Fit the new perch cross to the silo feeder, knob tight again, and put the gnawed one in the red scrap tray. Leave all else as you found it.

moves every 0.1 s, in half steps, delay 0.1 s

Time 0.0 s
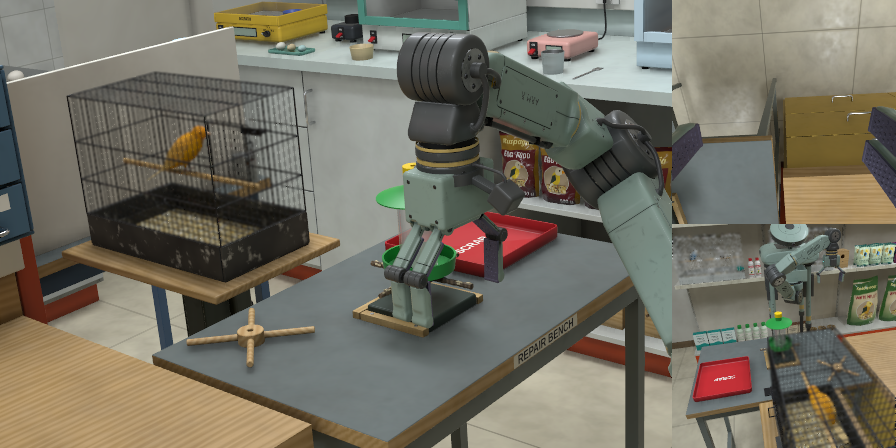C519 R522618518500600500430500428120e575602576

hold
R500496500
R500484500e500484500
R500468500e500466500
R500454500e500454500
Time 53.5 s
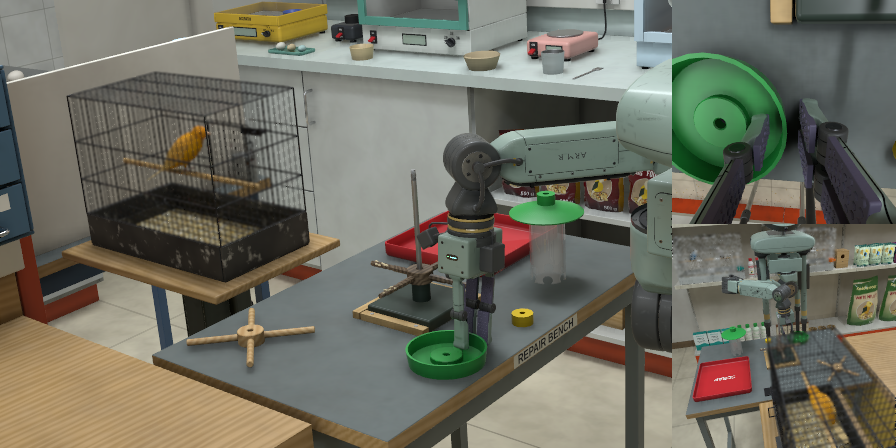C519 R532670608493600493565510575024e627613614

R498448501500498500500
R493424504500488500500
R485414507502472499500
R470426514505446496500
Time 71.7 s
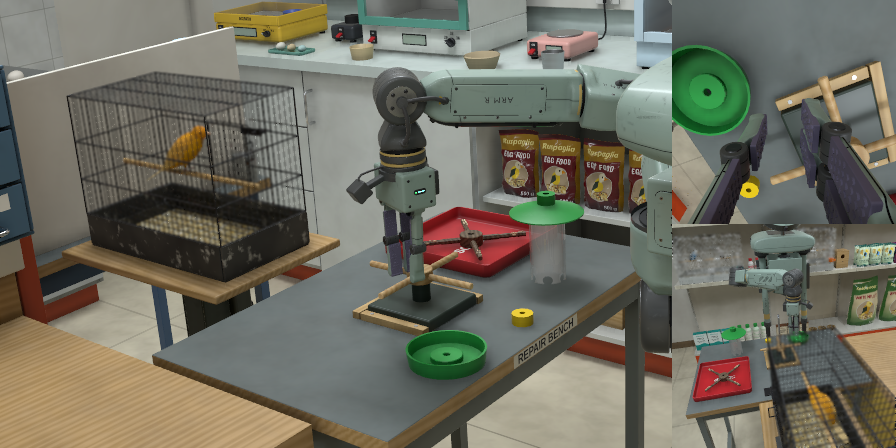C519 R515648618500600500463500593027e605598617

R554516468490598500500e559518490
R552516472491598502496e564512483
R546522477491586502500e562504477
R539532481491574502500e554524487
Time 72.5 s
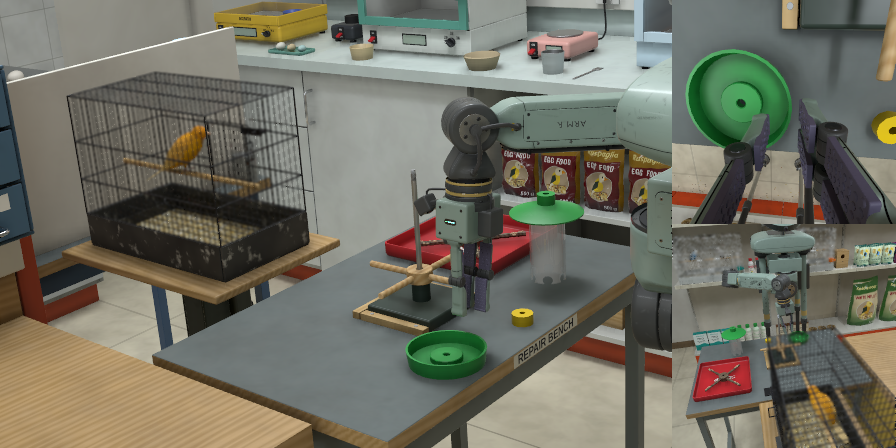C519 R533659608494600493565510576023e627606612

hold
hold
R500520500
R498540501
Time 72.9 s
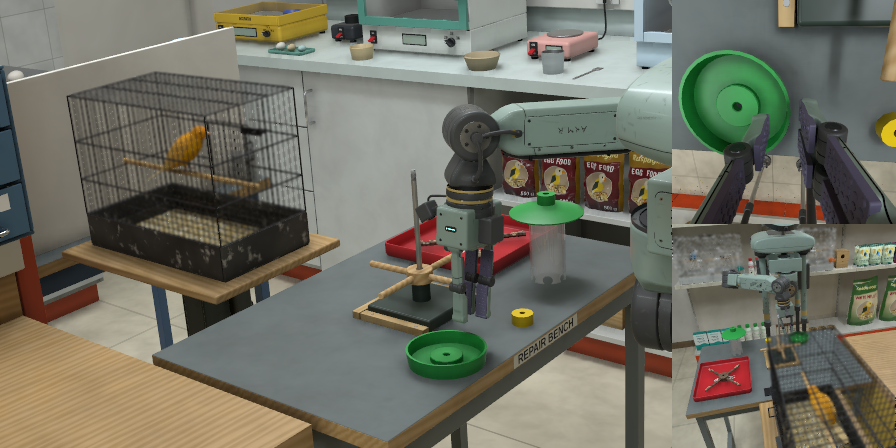C519 R533660608493600493566510575023e627606612

R498548501
R498542501
R500524500
hold
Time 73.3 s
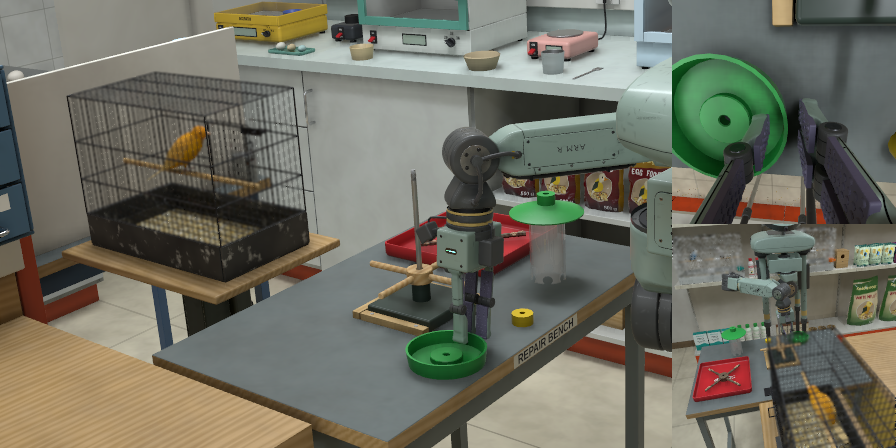C519 R532669608494600492565510575023e627610614

hold
R500500500500500500476
hold
hold
hold
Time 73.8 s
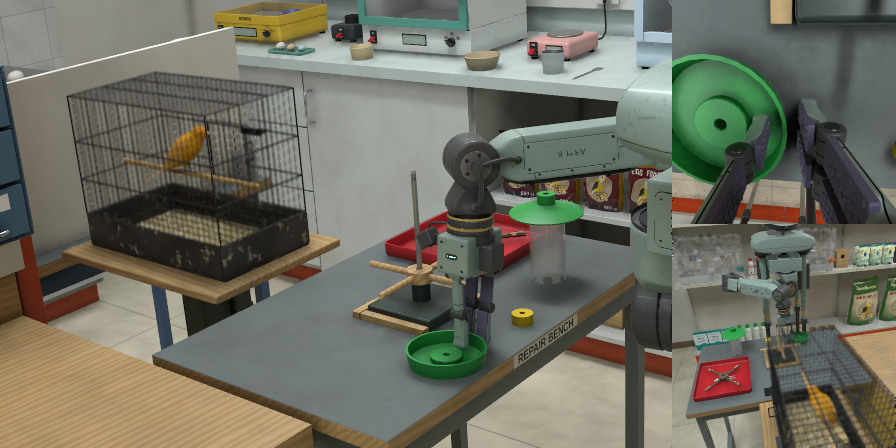C519 R532670608494600493565510575020e627610614

hold
hold
hold
hold
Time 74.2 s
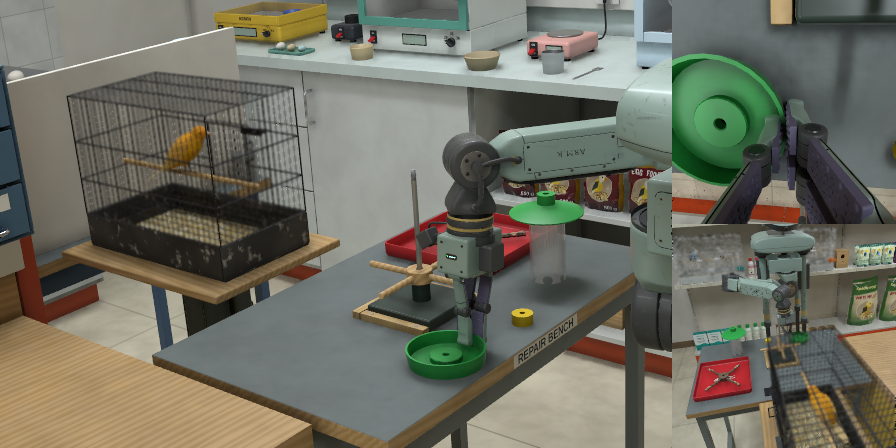C519 R532670608494600493565510575002e627610614

hold
hold
R500474500
R500444500
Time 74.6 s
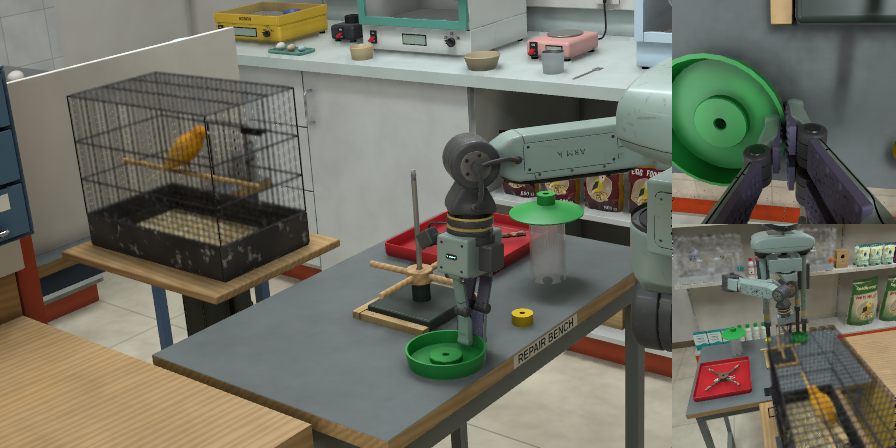C519 R532670608494600493565510575002e627610614

R501408502
R500384500
R500368500
R500364500
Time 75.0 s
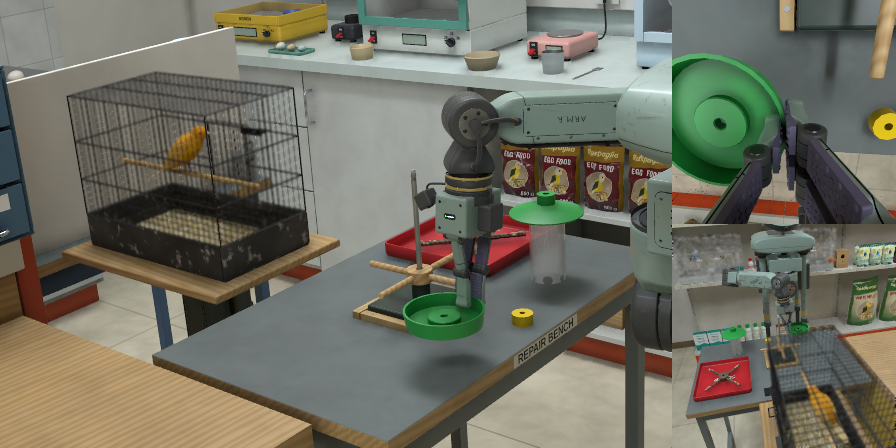C519 R532652608493600493565510575002e626602611

R498366504
R499370514
R493388542
R489410574
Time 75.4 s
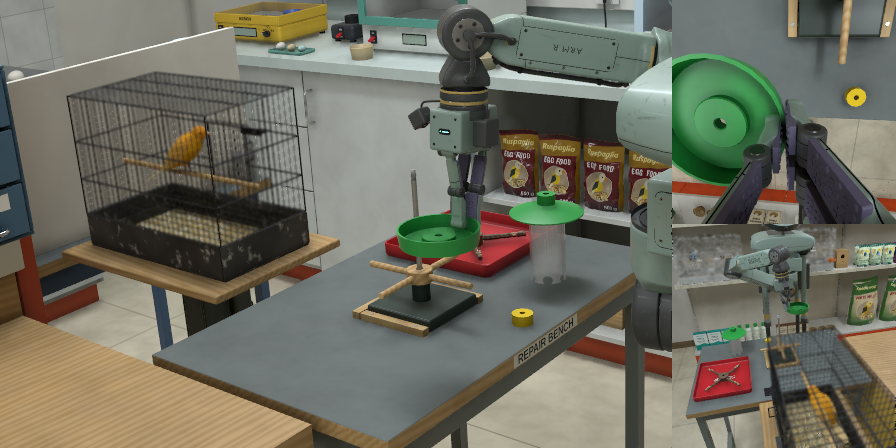C519 R532624609493600493565510575002e622590607

R486444605
R485478626
R483498633
R483506631
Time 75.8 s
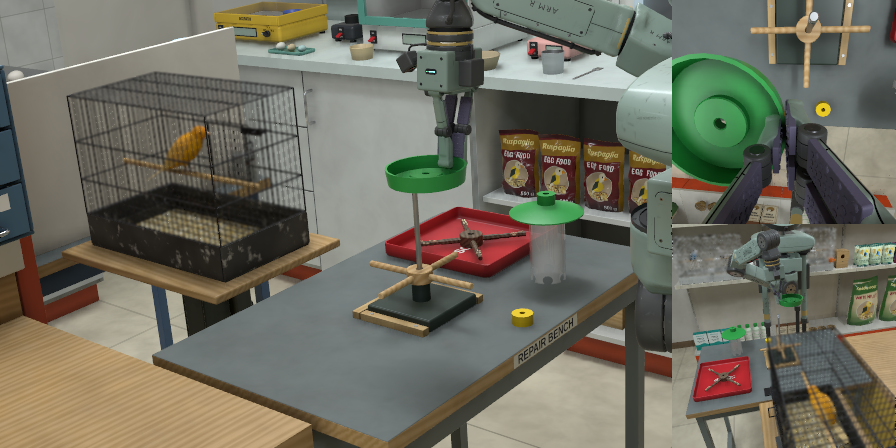C519 R530610629493599492565511575002e612587609

R486508602
R492506569
R498504538
hold
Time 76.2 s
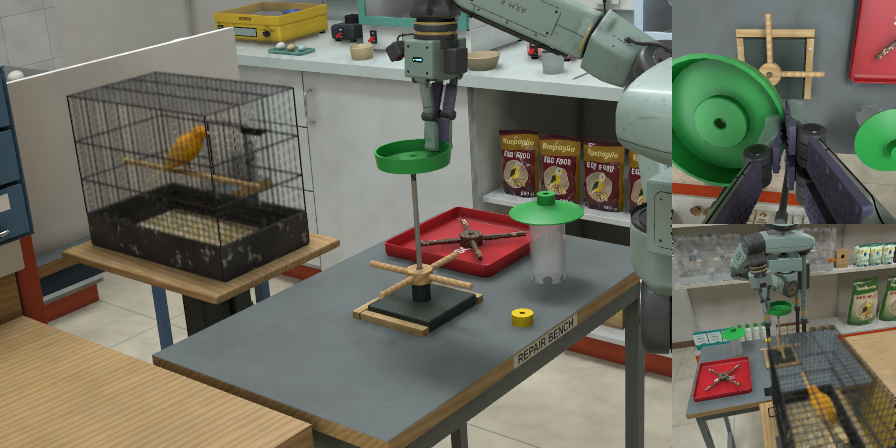C519 R527611651493599492565511575002e600589613

hold
hold
R498514501
R498526501
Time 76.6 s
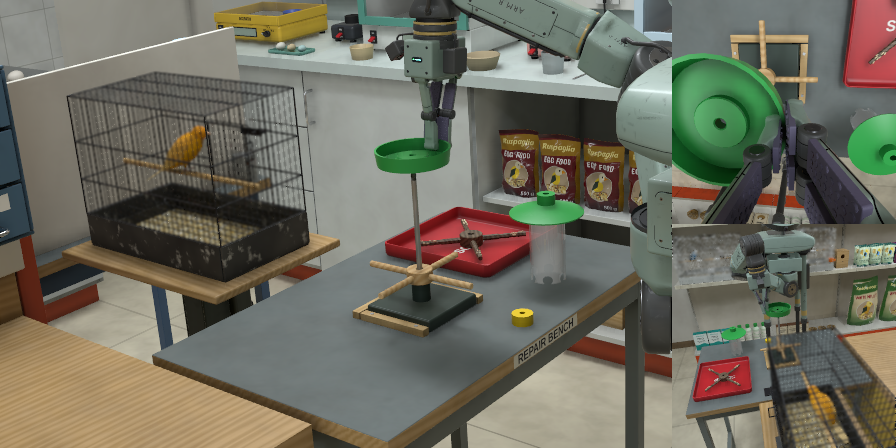C519 R527611652493600493565510575002e600589613

R500534500
R500538500
R500558500
R500580500
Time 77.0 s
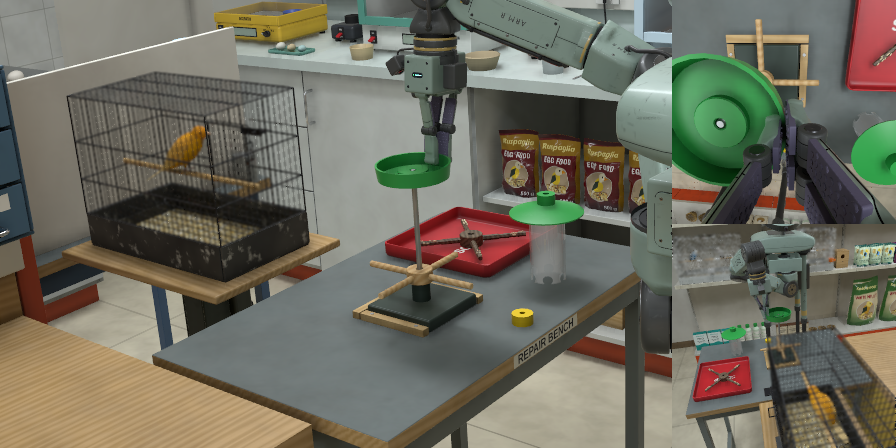C519 R527618652494600493565510575002e602592615

R500594500
R500600500
R500598500
R500590500
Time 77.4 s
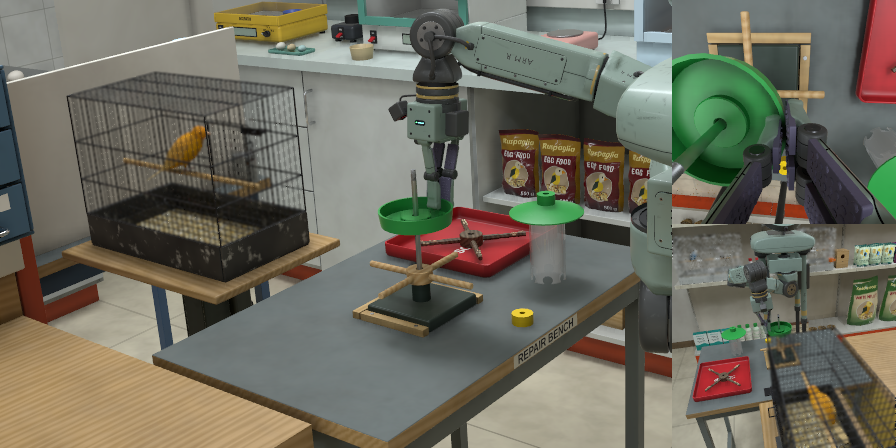C519 R527637652494600493565510575002e608601617

R500564500
R500542500500500500518
R501520502
hold
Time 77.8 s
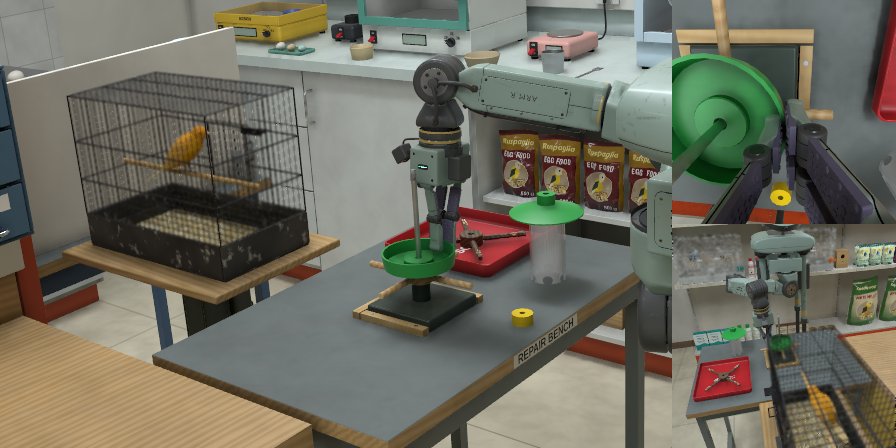C519 R527652652494600493565510575002e611608619

hold
hold
hold
hold
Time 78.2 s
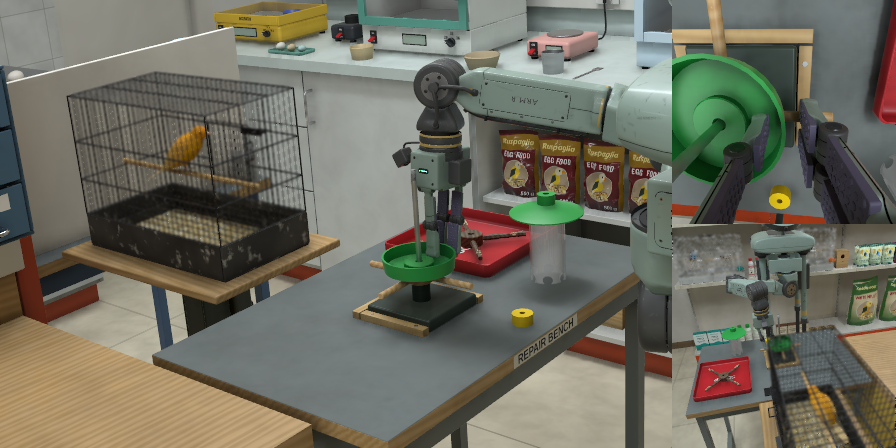C519 R527653652494600493565510575024e611609619

hold
R500474500
R507448499503500503540
R531432500510496510540
R562432500520494517540
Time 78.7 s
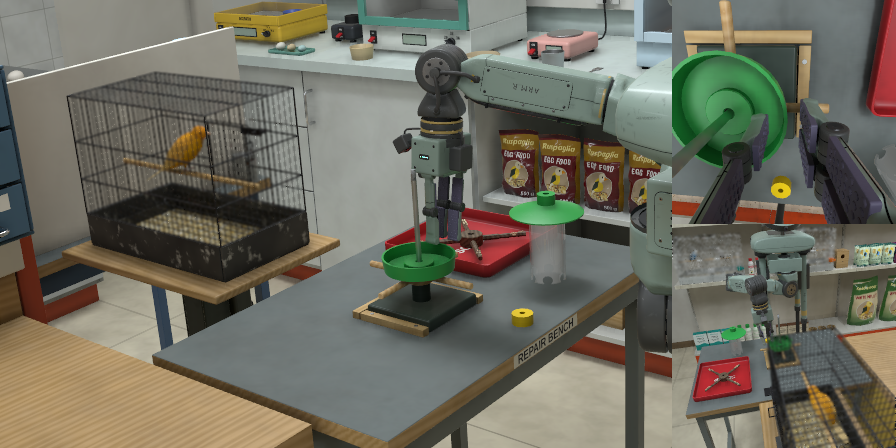C519 R528646652492600494565510575028e611606618

R594440500527492527540e630508447
R615450501534490534540e660542427
R626454502538488539534
R626460502536486540500
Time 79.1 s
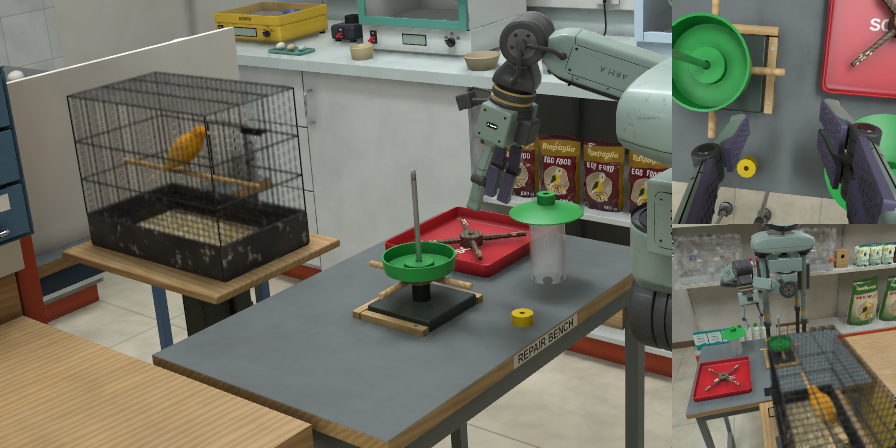C519 R549633653471594515558505581061e637608607

R627480506537482547500
R624506512535478554500
R611546518533476558500e568684381
R589580523530474558500e538664380
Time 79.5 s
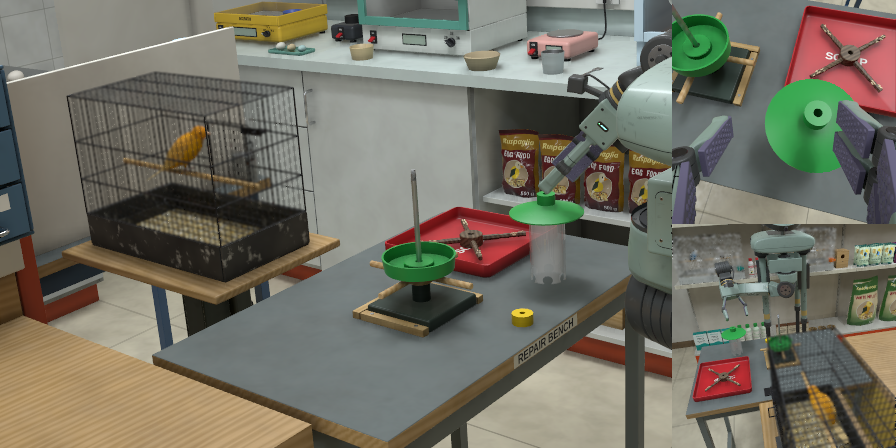C519 R576631654436570532545501589082e664636585

R567598525525476555500e497660412
R544598525518480547500e460652452
R509578521510486531500e456606484
R486548514504492515500e470552501
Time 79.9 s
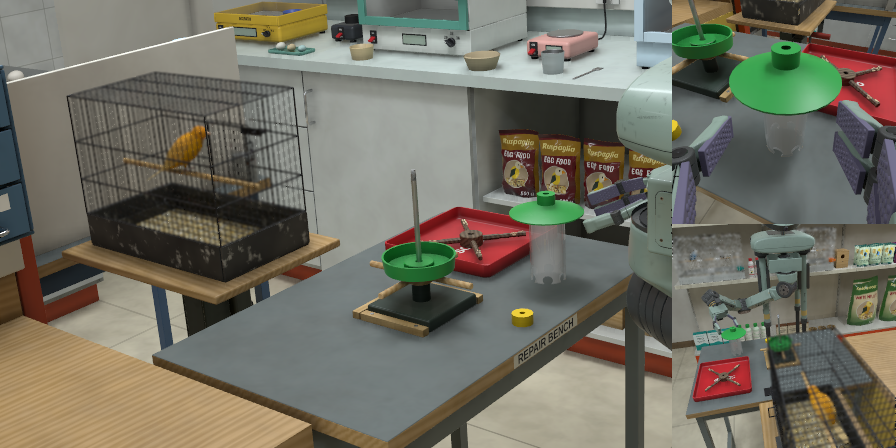C519 R588651659411535528530500595082e664671566

R485522507501496504500e487518506
hold
R498500501
hold
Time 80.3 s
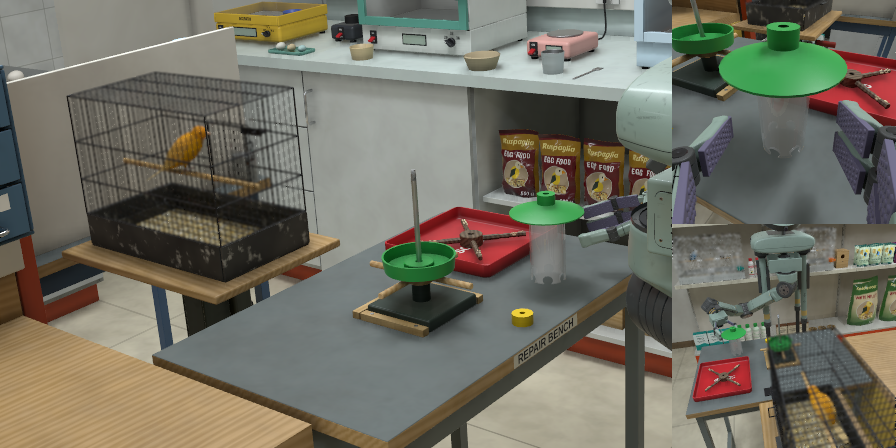C519 R586655661409531526528500596082e660678566

R496502501
R483508504
R464514509
R447522515
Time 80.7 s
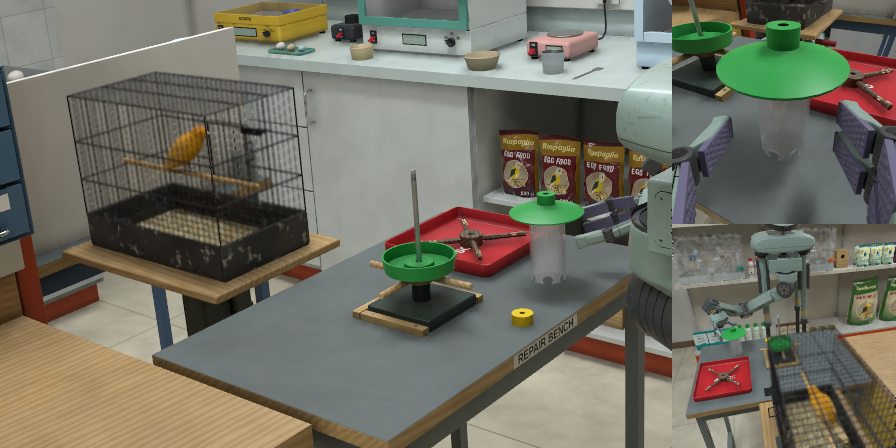C519 R583656661409531526528500596081e660678567

R442526514
R446524513
R458518512
R477510506
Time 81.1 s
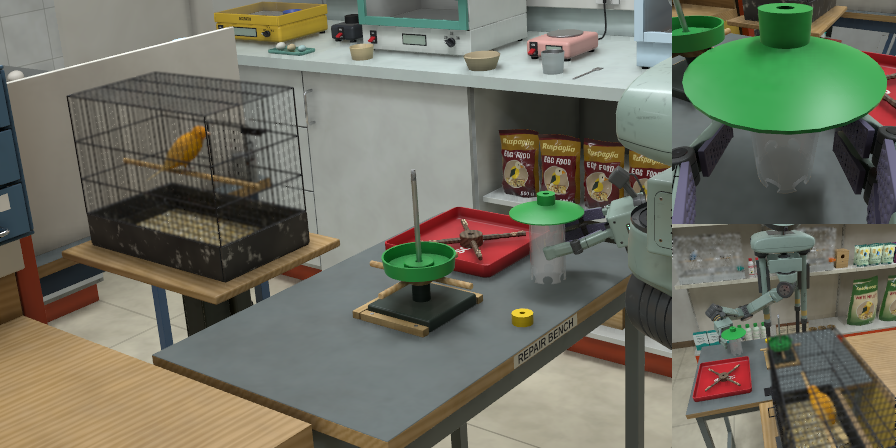C519 R572661664409531526527500596082e656680571

hold
R500500500
R500500500501502502471
hold
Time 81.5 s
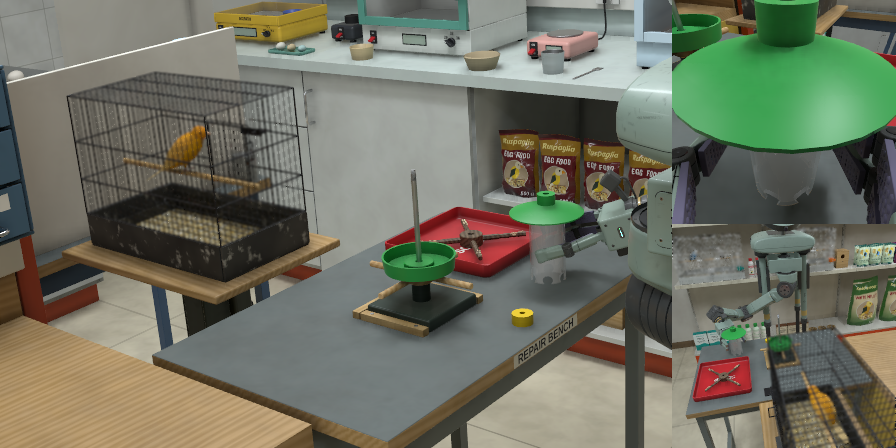C519 R570662665409531526528500596081e655681572

R500500500500500500500
hold
hold
hold
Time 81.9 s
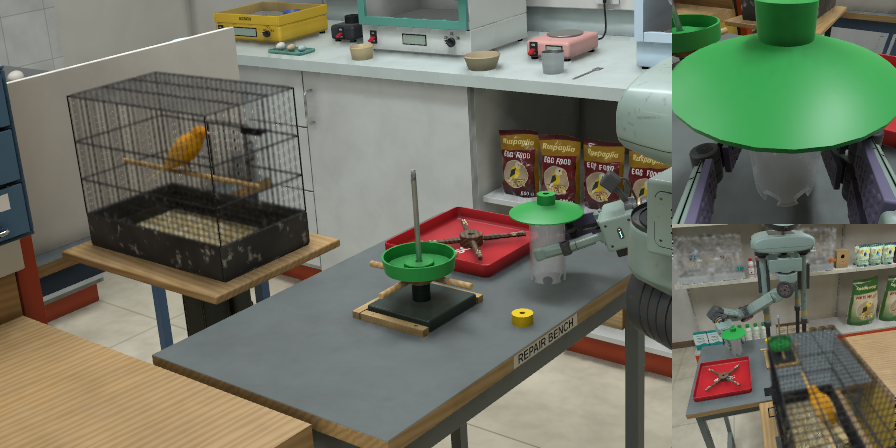C519 R570662665409531527528500596054e655681572

hold
hold
R500480500
R500456500
R502430499
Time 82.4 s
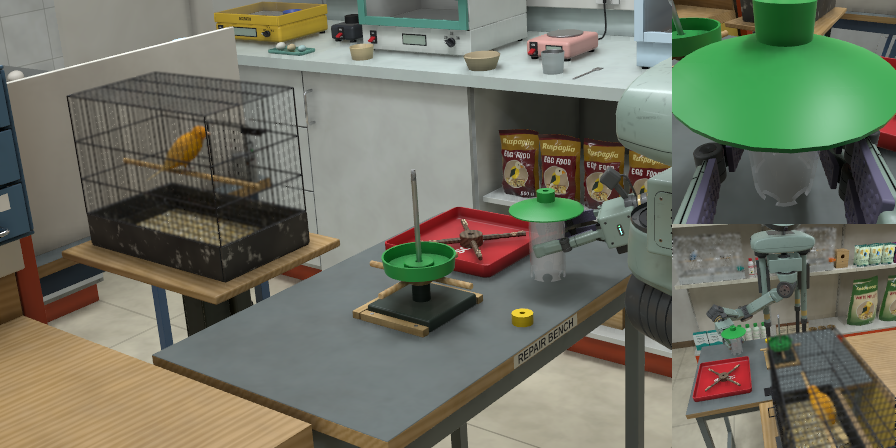C519 R570659665409531527528500596054e655680573

R500418500
R500424500
R500450500
R500474500
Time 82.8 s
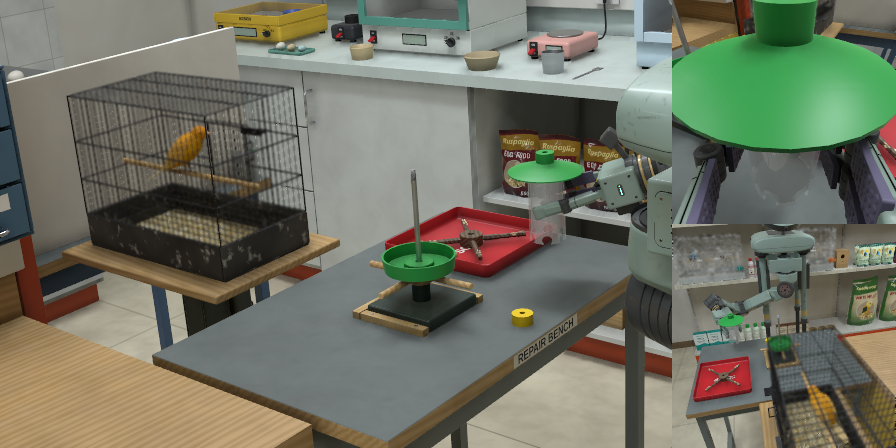C519 R570644665409531527528500596054e658671578

hold
hold
hold
R488480495500496500500
R474456488500492500500
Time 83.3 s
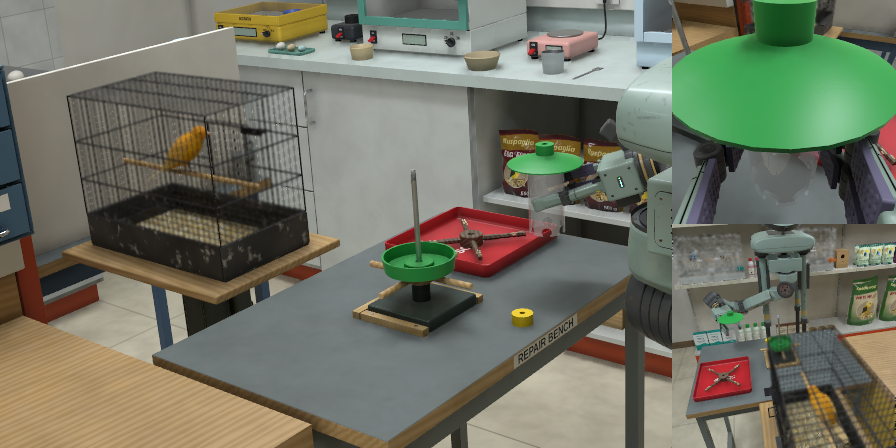C519 R570642665409531527528500596054e659669578

R455428480500490500500
R440406474501486502500
R432394471501484502500
R433392470500484500500e480416558
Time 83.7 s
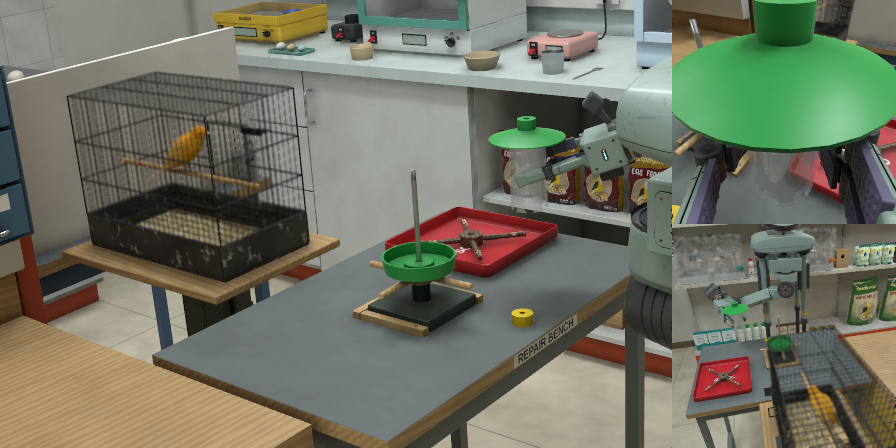C519 R561627661407531519520500598054e658660586

R430392469498482501500e475418554
R425396466500480503500
R410416460501474502500
R398444455500470500500
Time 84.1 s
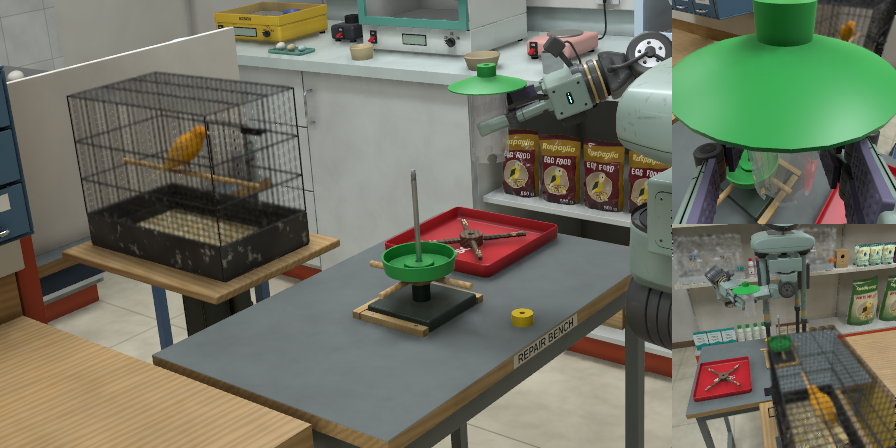C519 R546604654405531507507500600054e652642599

R393484456500466500500
R399516456500466503500
R428550469500474503500
R460576483501486502500
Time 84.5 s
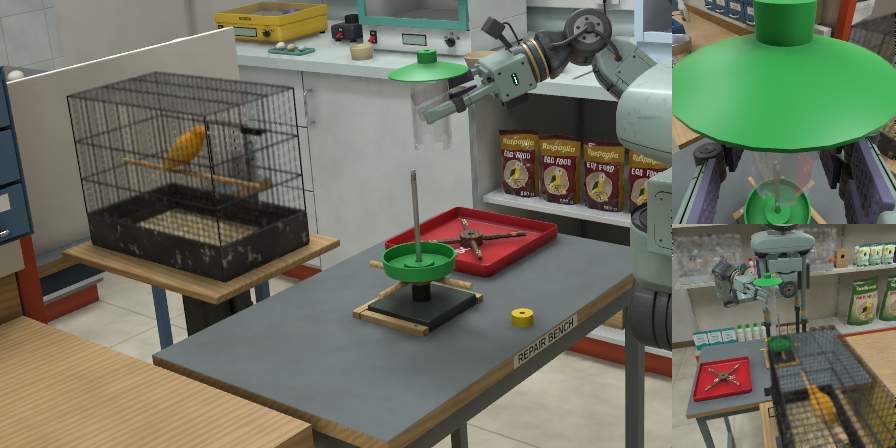C519 R523599645407531483482500598054e636637612

R488600495
R499612498
R501594502
R500566500
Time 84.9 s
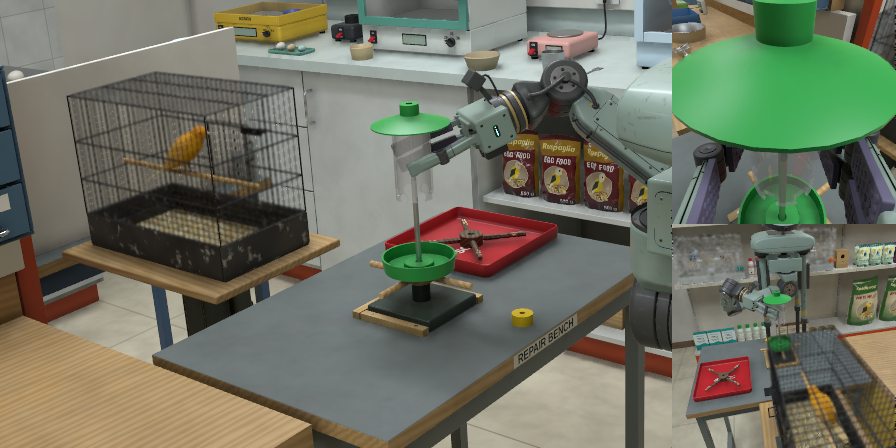C519 R518619642407531478476499597054e634651611

R502530499
R503510500
hold
hold
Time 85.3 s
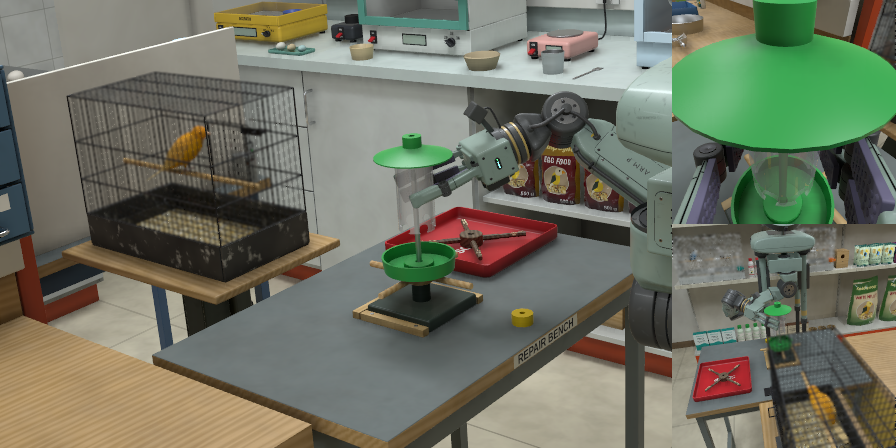C519 R518628642407531478476499597054e635657608

R497510500499498498500
R497522500
R497528500
R500530500
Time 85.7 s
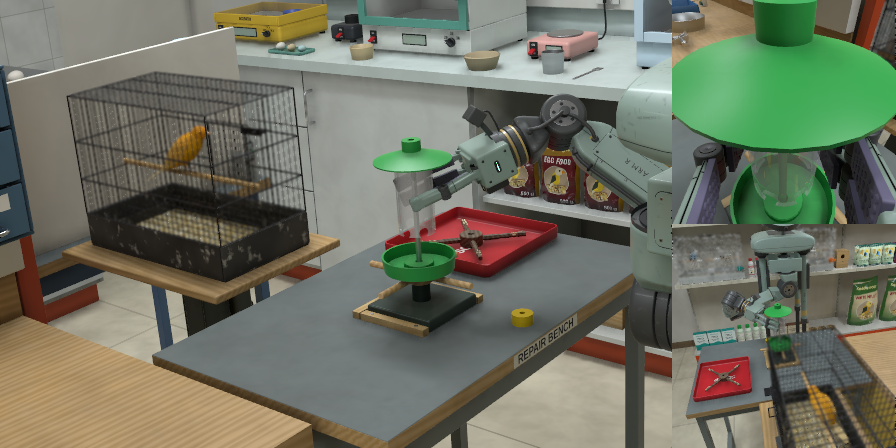C519 R518630642408531477476500597054e635658608

R500530500
R500530500e505516491
R500528500e506512492
R500528500
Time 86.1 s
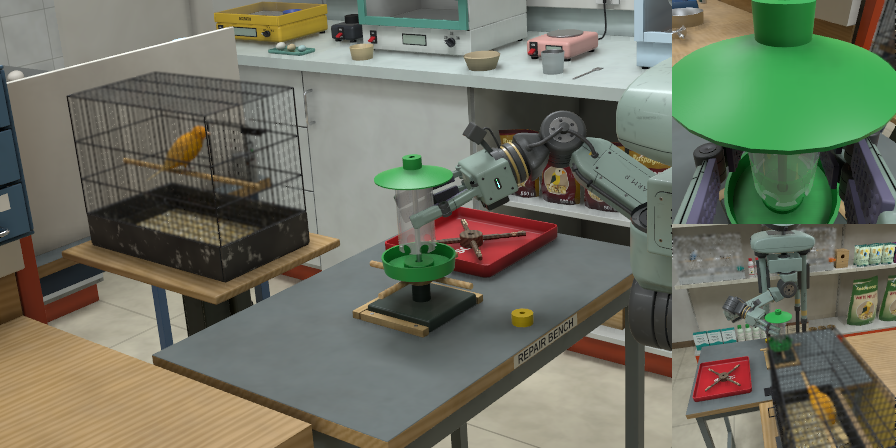C519 R518637642408531477476500597054e635662606

R500526500
R500524500500500500528
R500514500
hold
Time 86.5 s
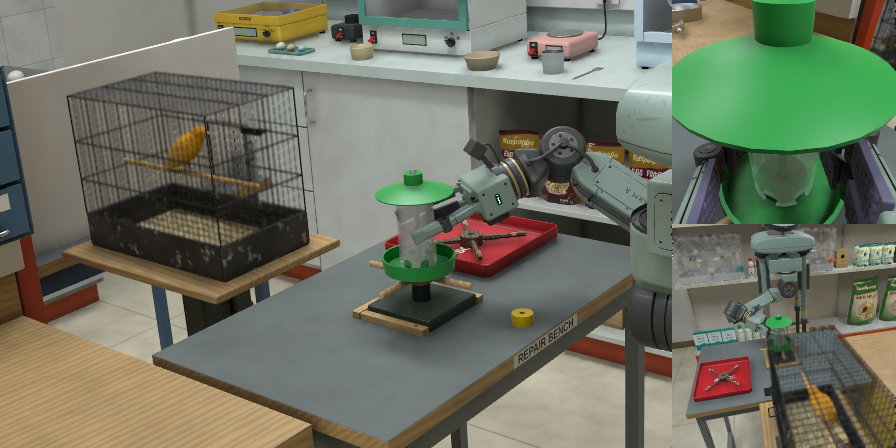C519 R518643642408531477476500597054e635666605

hold
hold
hold
hold
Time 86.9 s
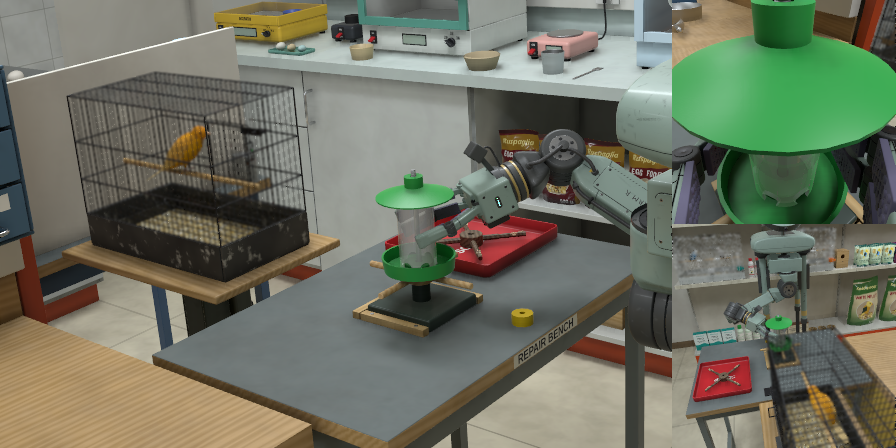C519 R518643642408531477476500597081e635666605

hold
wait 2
R521492503
R545482510
R571470517
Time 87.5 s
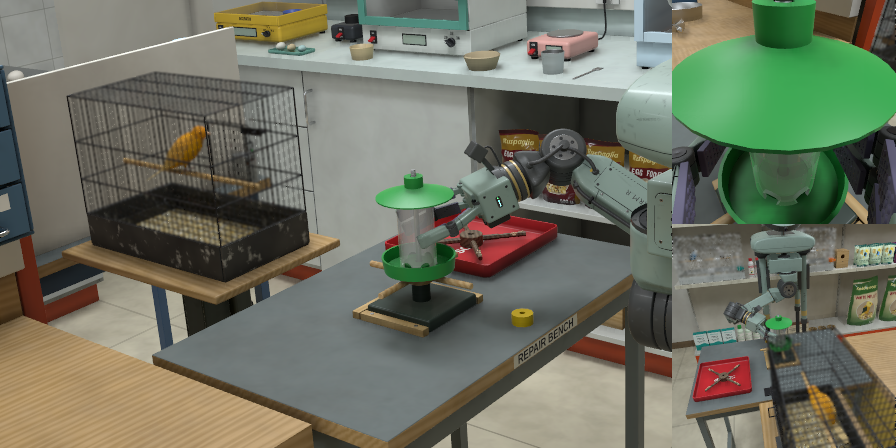C519 R519643643408531477476500597082e636666604

R585468515502500493468
R591478500507500474500
R583494481510500453500
R571516460516496432500
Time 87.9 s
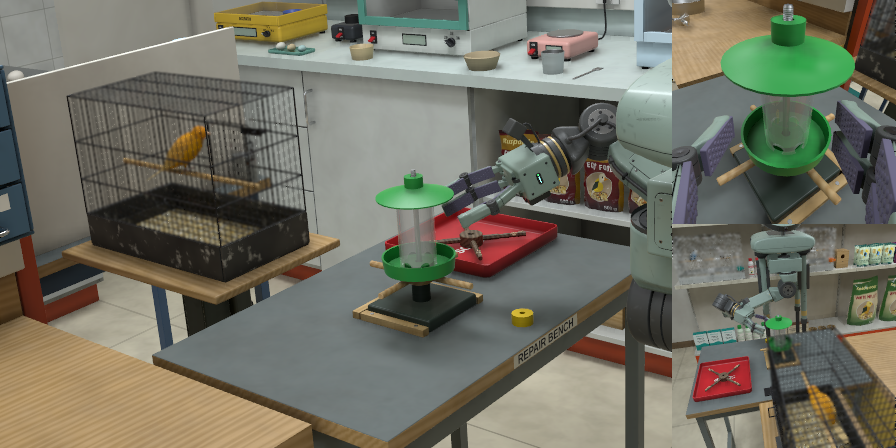C519 R536637645410539478476500597077e644659601

R560534447522492420500
R551550442525486411500
R539560444527480413500
R524566451529476422500e470390517
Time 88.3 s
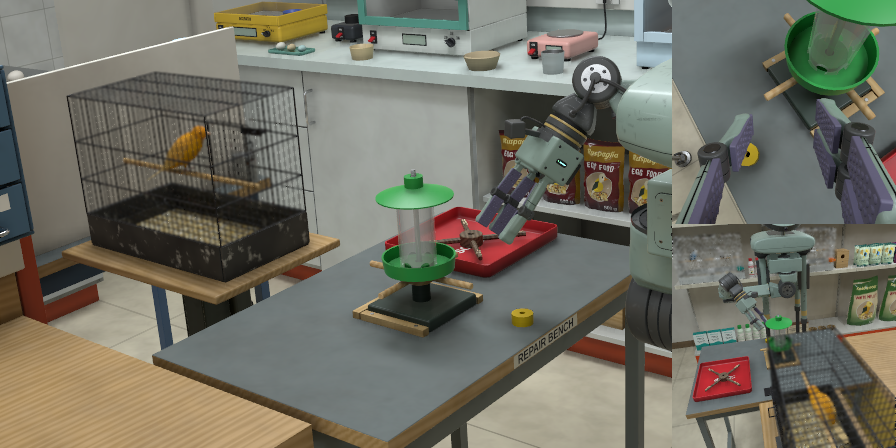C519 R550643635446583484471500596050e651633600

R514566457528474433500
R506552466522478451500
R501534479514486470500
R501516492507492484500
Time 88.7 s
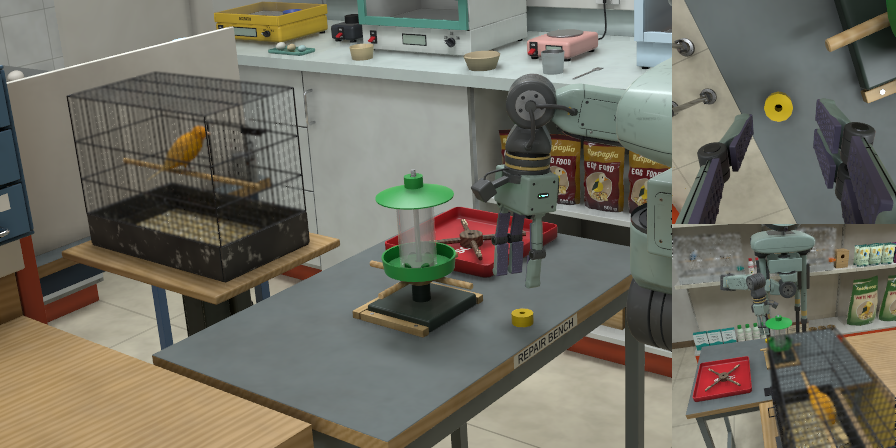C519 R554656626493600497455500589050e643614604

R500504497
R500500500
hold
R500504500
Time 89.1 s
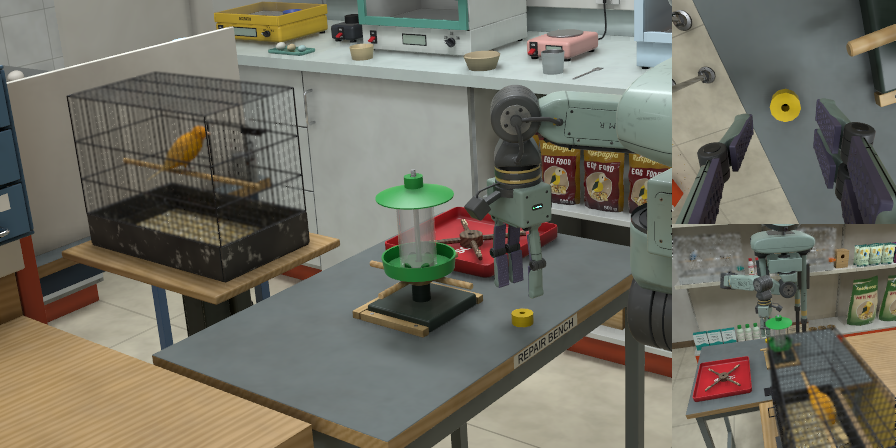C519 R554659624501600500452500588050e641612606

R500526500
R498548501
R498558501498500501500
R498554501
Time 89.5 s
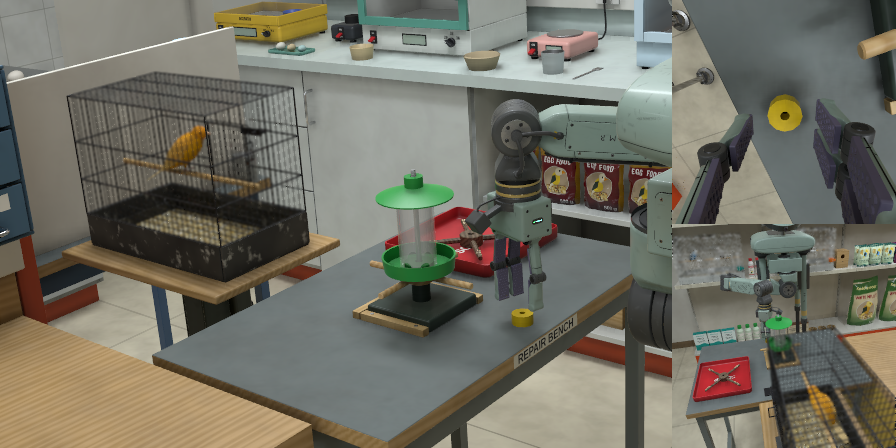C519 R554665625500600500452500588050e641614606

R500532500
hold
hold
R500498500501500502460
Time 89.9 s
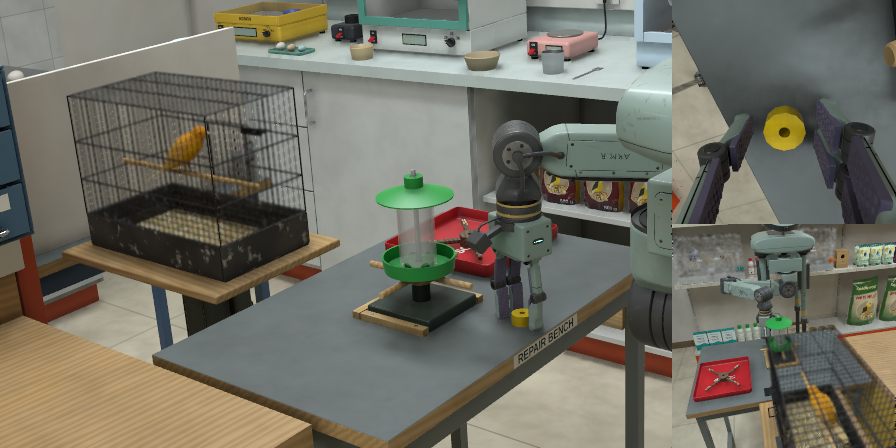C519 R554671625500600499452501588050e642618607

R500500500500500500460
R500500500500500500460
R500500500500500500460
R500500500500500500460
